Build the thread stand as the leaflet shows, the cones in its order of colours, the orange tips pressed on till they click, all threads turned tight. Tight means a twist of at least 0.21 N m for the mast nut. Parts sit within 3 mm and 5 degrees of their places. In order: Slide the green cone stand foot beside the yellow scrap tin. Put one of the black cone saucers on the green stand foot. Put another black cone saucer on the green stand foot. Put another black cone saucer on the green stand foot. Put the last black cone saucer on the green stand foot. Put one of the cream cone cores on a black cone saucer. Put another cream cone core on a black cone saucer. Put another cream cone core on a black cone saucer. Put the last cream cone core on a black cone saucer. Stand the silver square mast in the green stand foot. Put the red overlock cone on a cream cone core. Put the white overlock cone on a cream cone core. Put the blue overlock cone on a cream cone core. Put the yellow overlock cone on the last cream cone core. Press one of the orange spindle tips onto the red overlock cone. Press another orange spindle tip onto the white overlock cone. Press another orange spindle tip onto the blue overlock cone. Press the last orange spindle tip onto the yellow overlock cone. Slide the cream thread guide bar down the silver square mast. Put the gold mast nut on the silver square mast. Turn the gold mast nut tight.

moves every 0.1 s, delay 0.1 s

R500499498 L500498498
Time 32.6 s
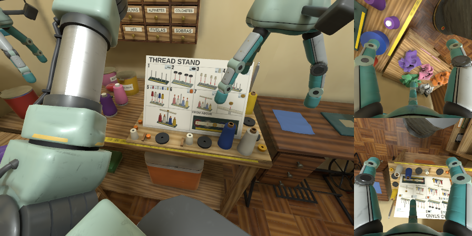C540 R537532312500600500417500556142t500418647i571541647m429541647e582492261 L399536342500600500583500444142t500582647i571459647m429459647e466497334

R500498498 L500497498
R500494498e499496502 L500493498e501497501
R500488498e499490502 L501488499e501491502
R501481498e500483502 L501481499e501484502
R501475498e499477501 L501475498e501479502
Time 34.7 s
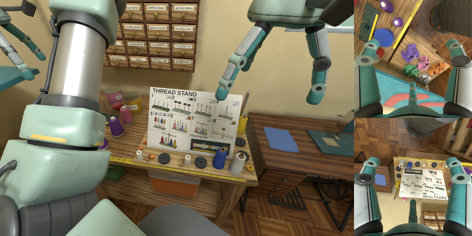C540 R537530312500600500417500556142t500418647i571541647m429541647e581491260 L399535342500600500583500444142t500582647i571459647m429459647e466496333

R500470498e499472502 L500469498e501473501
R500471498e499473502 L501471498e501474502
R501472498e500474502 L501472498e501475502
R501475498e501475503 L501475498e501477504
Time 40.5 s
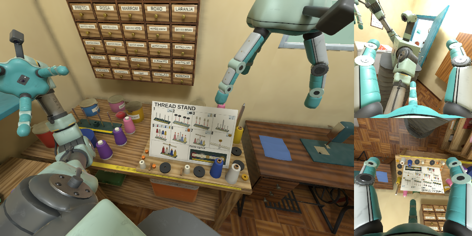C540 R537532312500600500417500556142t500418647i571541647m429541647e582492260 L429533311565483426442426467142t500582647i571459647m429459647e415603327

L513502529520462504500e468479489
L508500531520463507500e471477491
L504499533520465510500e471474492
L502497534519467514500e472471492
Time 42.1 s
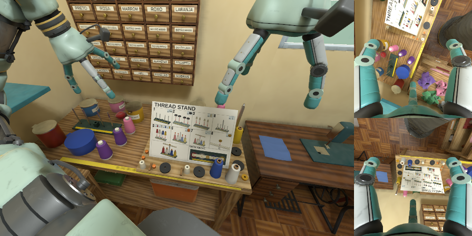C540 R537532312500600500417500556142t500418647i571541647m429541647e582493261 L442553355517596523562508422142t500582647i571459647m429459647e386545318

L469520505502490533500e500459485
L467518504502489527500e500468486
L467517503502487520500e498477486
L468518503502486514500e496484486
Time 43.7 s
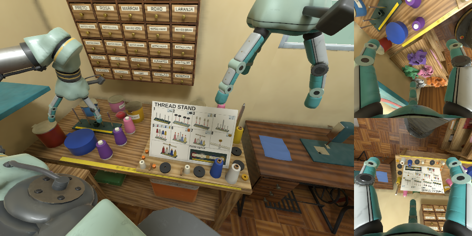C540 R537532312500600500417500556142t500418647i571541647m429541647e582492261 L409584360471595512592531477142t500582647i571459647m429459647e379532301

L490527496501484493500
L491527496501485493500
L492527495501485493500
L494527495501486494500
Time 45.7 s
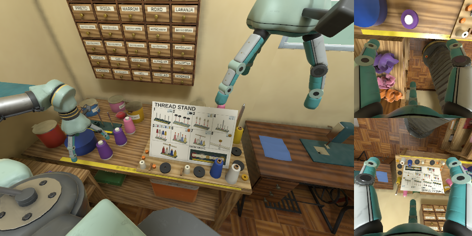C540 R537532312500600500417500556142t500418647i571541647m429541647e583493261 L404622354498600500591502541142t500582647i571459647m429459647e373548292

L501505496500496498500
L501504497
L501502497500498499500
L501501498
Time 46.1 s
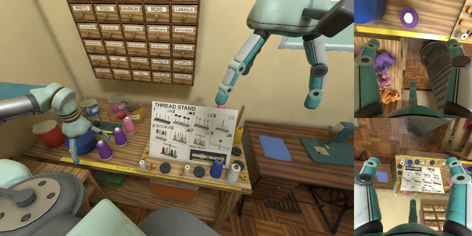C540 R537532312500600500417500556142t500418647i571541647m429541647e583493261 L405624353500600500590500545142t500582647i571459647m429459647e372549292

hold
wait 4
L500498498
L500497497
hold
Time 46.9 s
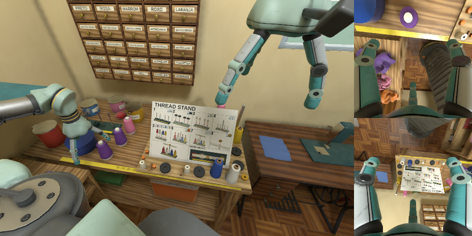C540 R537532312500600500417500556142t500418647i571541647m429541647e583493261 L405624353500600500589500545142t500582647i571459647m429459647e372549292

hold
hold
hold
B502505497
B508514489
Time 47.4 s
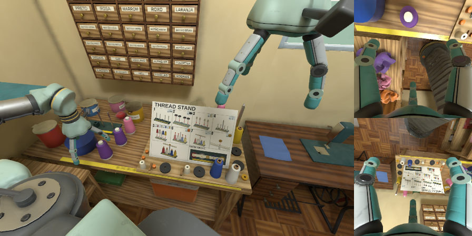C540 R537532312500600500417500556142t500418647i571541647m429541647e583493261 L405624352500600500589500545142t500582647i571459647m429459647e372549292

B514525480
L499502504 B520534473
B525542468
B528547464
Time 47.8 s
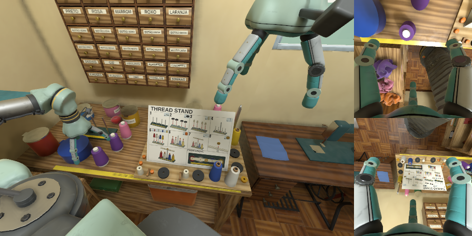C540 R537532313500600500417500556142t500418647i571541647m429541647e581493264 L404623354500600500589500545142t500582647i571459647m429459647e371549295

B529549462
B528548463
B525543466
B521536472
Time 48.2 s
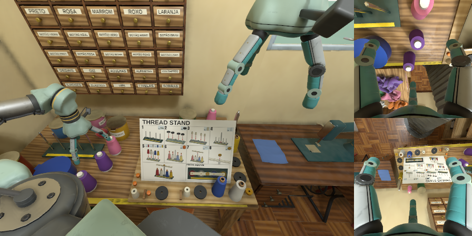C541 R538533312500600499417501556142t500418647i571541647m429541647e583493260 L405625352500600499589500545142t500582647i571459647m429459647e373549291

B516528479
B509517487
B503506494
hold
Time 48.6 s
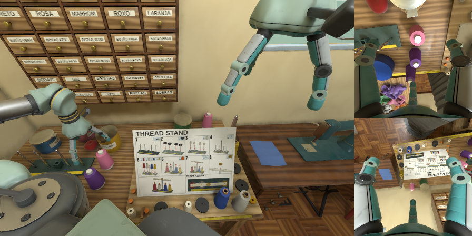C541 R538533311500600499417500556142t500418647i571541647m429541647e584493258 L405624351500600499589500545142t500582647i571459647m429459647e373549289

hold
hold
hold
hold
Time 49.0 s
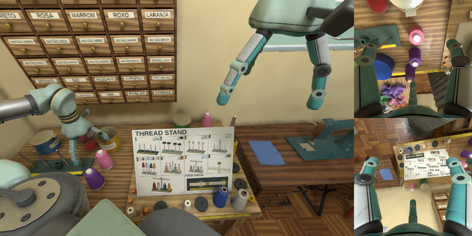C540 R538532312500600500417500556142t500418647i571541647m429541647e583493262 L405623352500600500589500545142t500582647i571459647m429459647e372549293

hold
hold
hold
hold
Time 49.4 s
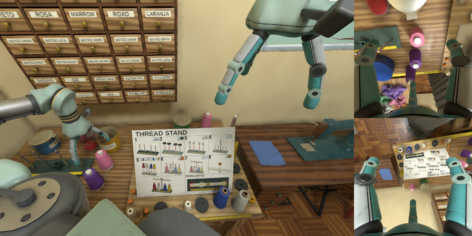C541 R537533312500600499417501556142t500418647i571541647m429541647e583493260 L405624352500600500589500545142t500582647i571459647m429459647e373549291

hold
hold
hold
R510499491 L501494501t500494500i495503500m505503500
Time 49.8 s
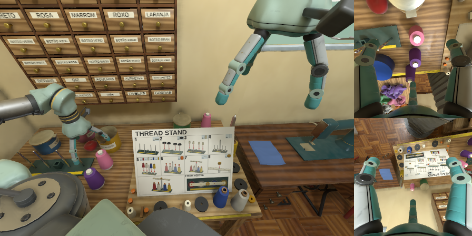C540 R537532312500600500417500556142t500418647i571541647m429541647e582493261 L405624353500600500589500545142t500582647i571459647m429459647e372549292

R521499480 L503492503500501500500t500488500i490506500m511506500
R535498468 L506502508500502500500t500488500i490506500m510506500
R545499460 L509518512500503500500t500491500i491505500m509505500
R551499456 L509531514500503500500t500494500i490505500m509506500
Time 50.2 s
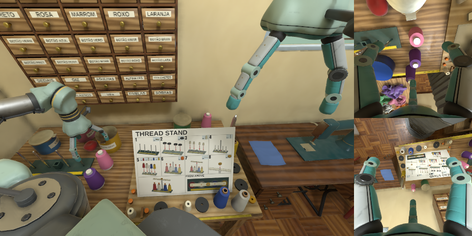C540 R543532307500600500417500556142t500418647i571541647m429541647e589493256 L406623354500600500590500544127t500571647i562464647m438464647e373549293

R553499454 L508535513501503500500t500495500i490506500m510506500
R553499454 L504531509t500495500i490506500m510506500
R553499453 L502524504t500494500i491506500m510505500
R553499451 L500514500t500493500i490506500m510505500
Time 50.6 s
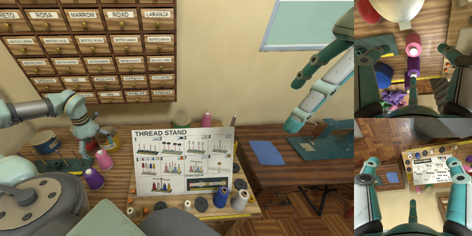C540 R559532294500600500417500556142t500418647i571541647m429541647e604494243 L408634359500600500591500541106t500564647i551470647m449471647e375551300

R554499451 Lt500492500i490506500m510506500
R555499451 Lt500491500i490506500m510506500
R555499452 Lt500491500i491505500m509505500
R555499452 Lt500491500i496502500m504503500
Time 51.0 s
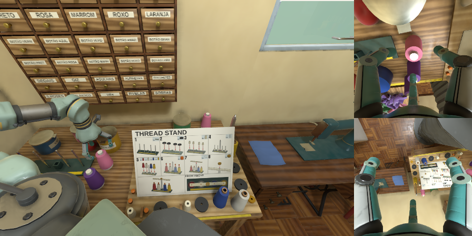C540 R577532279500600500417500556142t500418647i571541647m429541647e616497224 L408638359500600500591500541082t500555647i540477647m460477647e376552302

R554499453 Lt500491500i496502500m504502500
R554499453 Lt500497500i498501500m502501500
R553499453 Lt500492498i486508496m514508496
R550500455 Lt500496500i499500500m501500500
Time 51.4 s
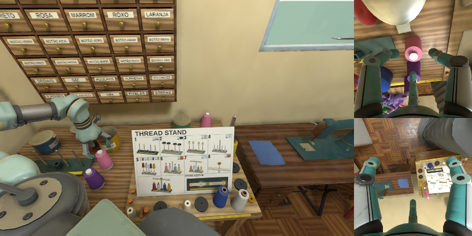C540 R595532264500600500417500556142t500418647i571541647m429541647e622500205 L408638359500600500591500541068t500545647i535480647m465480647e375552302

R546500459 Lt500495500i501499500
R538500467
R529499475 Lt500498500
R518499484
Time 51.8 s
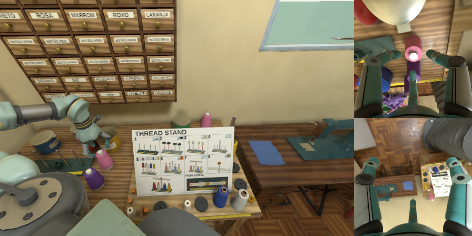C540 R610532251499600500417499556142t500418647i571541647m429541647e623504189 L407638359500600500591500541061t500540647i532481646m468481647e375552302

Lm499500500
hold
hold
hold
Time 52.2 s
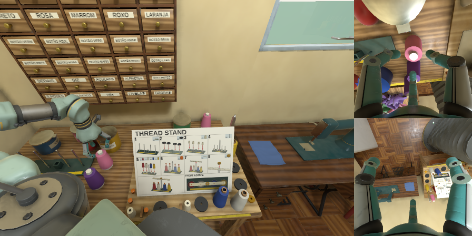C540 R615532248500600500417500556142t500418647i571541647m429541647e623505185 L408638359500600500591500541062t500539647i533481646m466480647e375552302

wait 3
R500499498
R500498497
hold
hold
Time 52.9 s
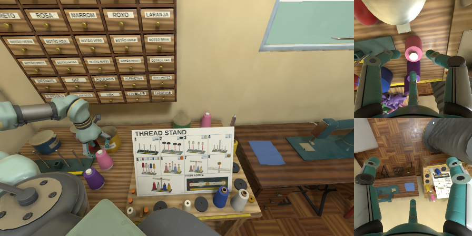C540 R615532247500600500417500556142t500418647i571541647m429541647e623505185 L408638359500600500591500541062t500539647i533481646m466481647e375552302

hold
L501504498500501500500
L501509498
L501516498
L501519498
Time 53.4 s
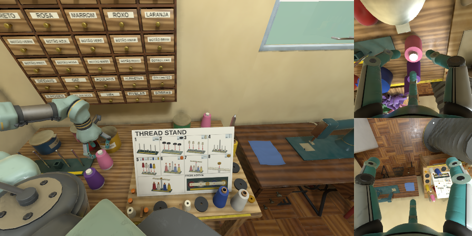C540 R615532247500600500417500556142t500418647i571541647m429541647e623505185 L408639359500600500591500540062t500539647i533481646m466480647e376552303

L500520498
L500519498500500500500
L500516498
L500512498
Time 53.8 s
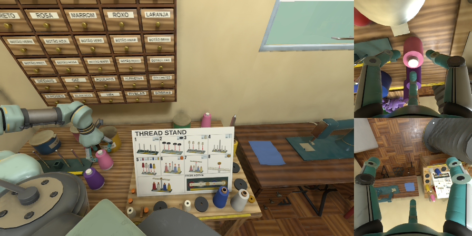C540 R615532247500600500417500556142t500418647i571541647m429541647e623505185 L408646359500600500592500540062t500539647i533481646m466480647e377553305

L500507498
hold
hold
hold
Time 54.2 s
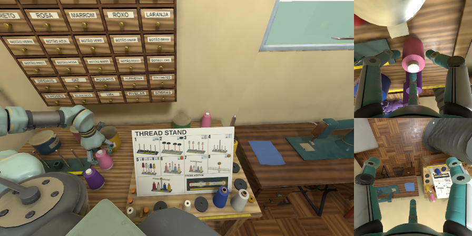C540 R615532247500600500417500556142t500418647i571541647m429541647e623505185 L408649359500600500592500540062t500539647i533481646m466480647e378554307

hold
Lt500495500i496503500m505503500
hold
Lt500495500
Lt500495500i496502500m505503500
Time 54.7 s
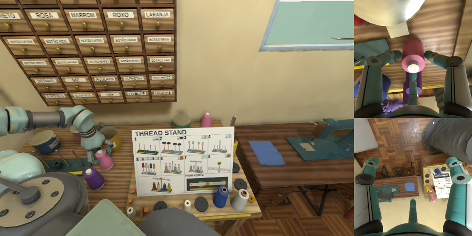C540 R615532247500600500417500556142t500418647i571541647m429541647e623505185 L408649359500600500592500540054t500535647i530483646m470483647e378554307

Lt500495500i496502500m505503500
Lt500495500i496502500m505503500
Lt500495500i496502500m505503500
Lt500495500i496502500m505503500
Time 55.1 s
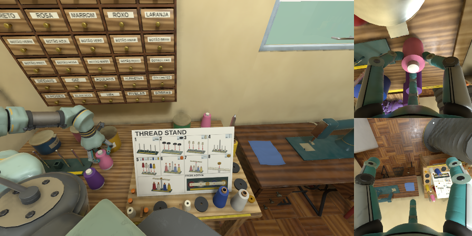C540 R615532247500600500417500556142t500418647i571541647m429541647e623505185 L408649359500600500592500540043t500529647i526485646m475486647e378554307

Lt500495500i496502500m505503500
Lt500499500i496502500m502501500
Lt500497499i496502499m505503498
Lt500491496i489506495m512507494
R500499498 Lt500486494i484510492m518510491
Lt500489495i487508494m514508493
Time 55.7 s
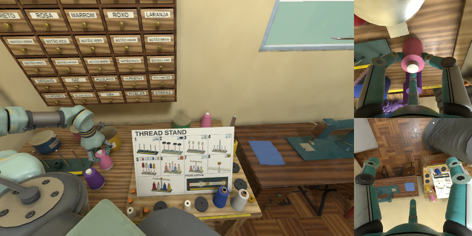C540 R615532247500600500417500556142t500418647i571541647m429541647e623505185 L408649359500600500592500540035t500526646i523487646m479488647e378554307

Lt500490496
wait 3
L500485499e497500495
L501471499e495499490
L502454497e492496483
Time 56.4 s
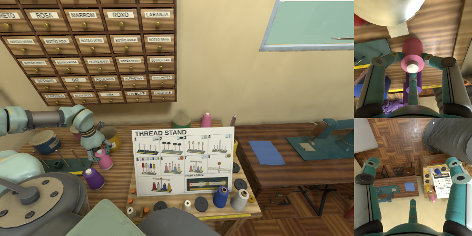C540 R615532247500600500417500556142t500418647i571541647m429541647e623505185 L408647359500600500592500540035t500525646i523487646m479488646e377554306

L504443493
L510439483t500488496i485508493m515509493
L518442472t500487495i483510492m517510492
L526455460t500485494i481511491m518511491
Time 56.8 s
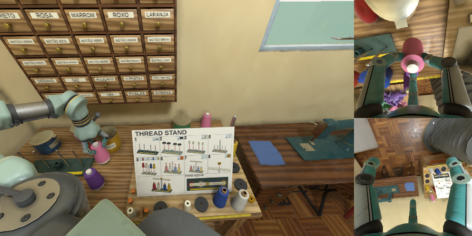C540 R615532247500600500417500556142t500418647i571541647m429541647e623505185 L410630356500600500592500540035t500525646i523487646m479488646e375552300

L533469451e493496480
L537487445m518510491e496500486
L538503444e498504492
L532524451e501505501
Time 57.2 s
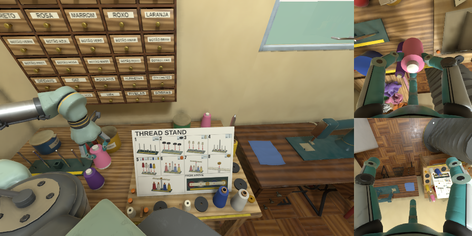C540 R615532247500600500417500556142t500418647i571541647m429541647e623505185 L420621341500600500592500540034t500525646i523487646m479488646e372549293

L526540461e504509510
L516550475
L509551486
L503543493
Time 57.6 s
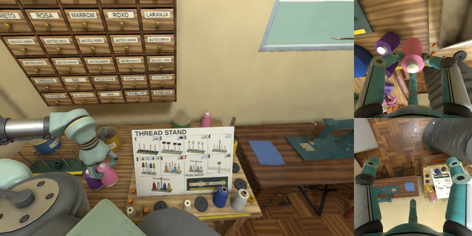C540 R615532247500600500417500556142t500418647i571541647m429541647e623505185 L428634330500600500592500540034t500525646i523487646m479488646e372551294

L501533496500500500500
L500520497
hold
hold
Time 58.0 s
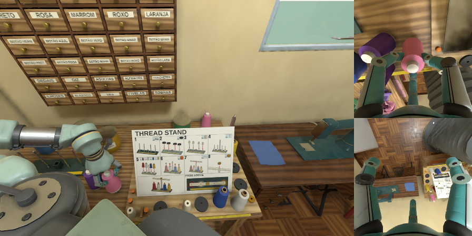C540 R615532247500600500417500556142t500418647i571541647m429541647e623504185 L429645329500600500592500540034t500525646i523487646m479488646e374553299

hold
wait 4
R500499498
L500500500
L499502502499500500500
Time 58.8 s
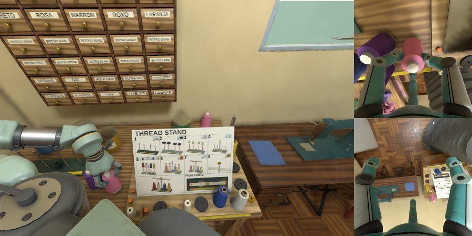C540 R615532247500600500417500556142t500418647i571541647m429541647e623505185 L429645329500600500592500540034t500525646i523487646m479488646e374553300

L499503502
L499503502498500500500
L499504501
L500505500
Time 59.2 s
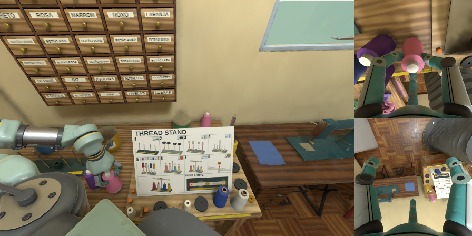C540 R615532247500600500417500556142t500418647i571541647m429541647e623505185 L429647329500600499592501540034t500525646i523487646m479488646e375553301

L500506499
L500506499
L500506499
L500505499
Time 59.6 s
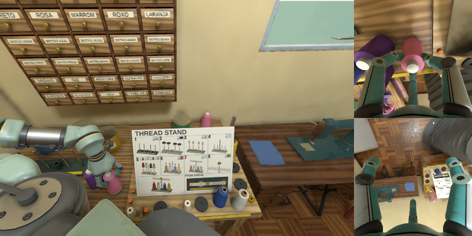C540 R615532247500600500417500556142t500418647i571541647m429541647e623505185 L429649330500600498592501540034t500525646i523487646m479488646e376554302

L500498499
hold
hold
hold
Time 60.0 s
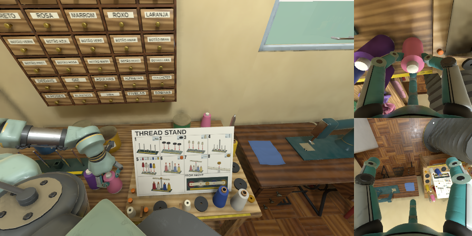C540 R615532247500600500417500556142t500418647i571541647m429541647e622505185 L429649330500600498592501540034t500525646i523487646m479488646e376554303

hold
hold
Lt500490496i487508494m513507494
L500498499t500497499i496503499m504502499
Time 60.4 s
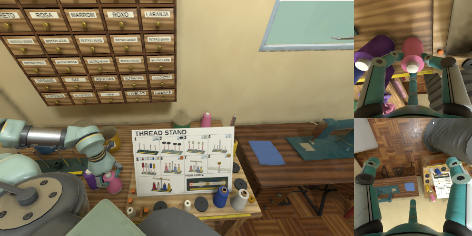C540 R615532247500600500417500556142t500418647i571541647m429541647e623505185 L429649330500600498592501540034t500525646i523487646m479488646e376554303

L500497499t500501500i501500500m499500500
L500495499t500502500i502499500m498499500
L500489499t500503500i502498500m497498500
L499482499t500504500i503498500m496497500
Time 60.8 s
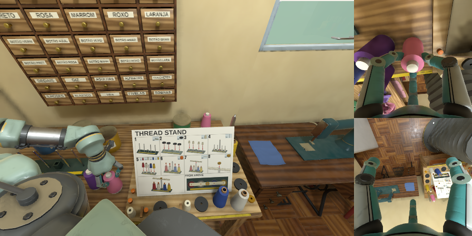C540 R615532247500600500417500556142t500418647i571541647m429541647e623505185 L429648330500600498592501540039t500527646i525486646m477487647e376554303

L499472498t500511500i509495500m489494500
L500466498i508496500m490494500
L500466499
L500471499
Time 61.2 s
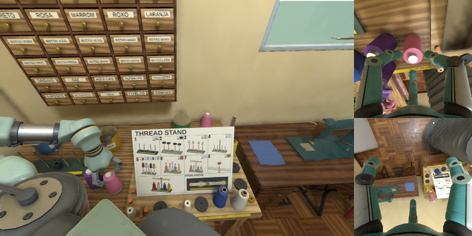C540 R615532247500600500417500556142t500418647i571541647m429541647e623505185 L429640330500600498591501540058t500537646i532482647m468482647e374552299

L500481499i501499500
hold
hold
hold
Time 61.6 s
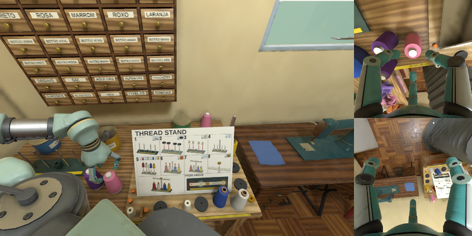C540 R615532247500600500417500556142t500418647i571541647m429541647e623505185 L429634330500600498592501540062t500538646i534481647m466480647e373550296

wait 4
L499499499
hold
hold
hold
L490500504500499499500t500497500i496502500m504502500
L479501509499498500500t500496500m505503500e496500490
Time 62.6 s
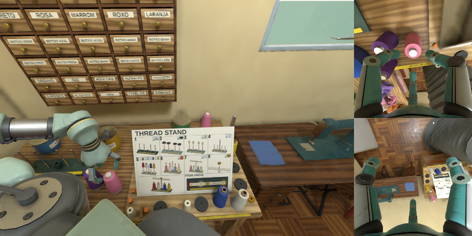C540 R615532247500600500417500556142t500418647i571541647m429541647e623505185 L428634330500600498592501540062t500538646i534481647m466480647e373550296

L463501515498497500500i496503500e493498482
L452498519498497500500t500496500i496503500m505503500
L443494521498497500500t500499501i499501500m501500500
L438490522498496500500t500496499i495503498m506503498
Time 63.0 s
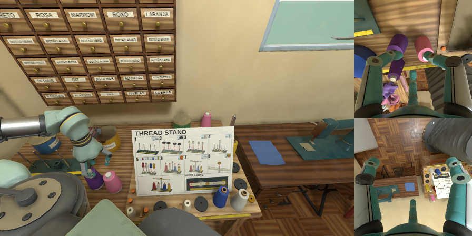C540 R615532247500600500417500556142t500418647i571541647m429541647e623504185 L417634335500600496590502543050t500534646i529484646m472484647e371550291

L435486522497496500500t500498500i498501500m501501500e497492487
L434484521497496500500t500495499i494503498m507504498e498494491
L433483520497496500500t500499501i500499501m499500501e500493497
L433483519498496501500t500496499i494503498m506503498e501494502
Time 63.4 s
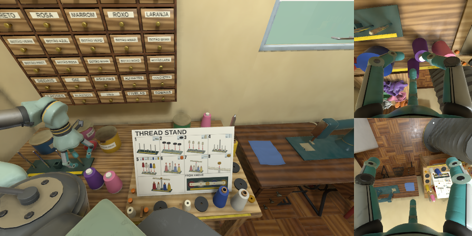C540 R615532247500600500417500556142t500418647i571541647m429541647e623505185 L396631342501600492588503547042t500530646i525486645m476486646e370547286

L433486518497496501500t500501501i502499501m497498501e503495509
L433488518497496501500e504499514
L433496518497496501500
L434505517498496501500t500501500
